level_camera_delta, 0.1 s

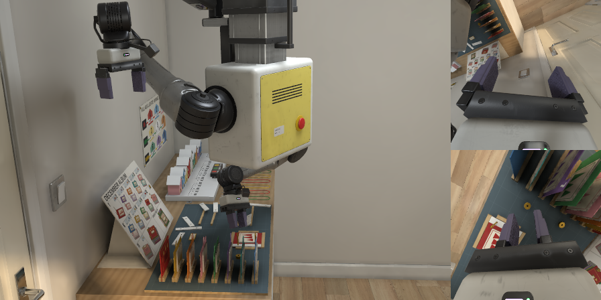R 20 729 1612, 13 87 -47, -81 -18 -55, 30. L -258 184 1221, 3 100 -1, -62 1 -78, 94. Base. Camera 855, -1 27 96, 100 3 0

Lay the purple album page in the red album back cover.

R491491484486526490500 L500500500 B500500500
